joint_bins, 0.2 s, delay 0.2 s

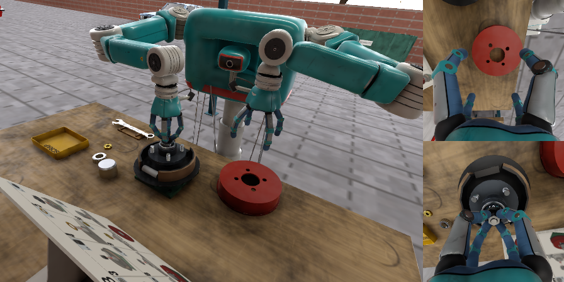R joints 75 29 -68 96 79 -93 52, 426 -61 156, 0 -1 -100, 89 46 -1, 17, tips 0 -15 122, 16 0 123, 0 15 122, -14 0 122. L joints 67 53 -55 124 -92 100 -59, 361 183 218, -1 0 -100, -78 -63 0, 112, tips 0 62 123, 62 0 124, 0 -63 123, -62 0 123. Torso joints 492. Base. Camera 872 271 488, -78 -33 -53, -44 89 9

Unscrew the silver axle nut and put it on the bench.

128 129 128 128 129 128 121 1 128 128 128 128 128 128 128 128 128 128 128 128 128 128 128 128 128 128 128 226 128 128 128 128 128 128 128 128 128 128 128 128 128 128 128 128
